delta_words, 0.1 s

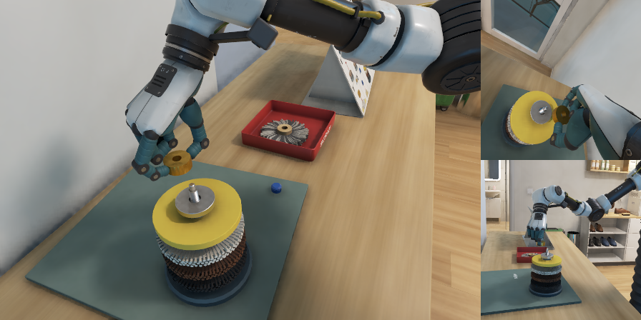R -102 262 322, 0 100 0, -67 0 -74, 20, tips 17 22 106, 17 70 108, 6 45 62, -10 42 56, -22 42 51. Base. Camera 1250, -4 62 78, 100 6 0

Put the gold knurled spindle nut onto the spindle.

R right 3 near 3 tipaway 0 close 15t500506498i501491496m500499501r499499501l501499501 B500500500
